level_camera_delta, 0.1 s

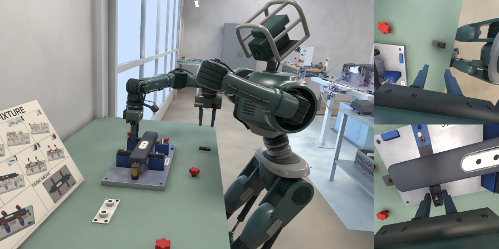R -187 400 1152, 0 100 0, -5 0 -100, 29. L 108 342 1231, 1 100 0, 98 -1 -17, 40. Base. Camera 482, 2 28 96, 100 -7 0

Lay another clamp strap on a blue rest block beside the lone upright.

R500488500500500500505 L501499506500520500500 B500500500
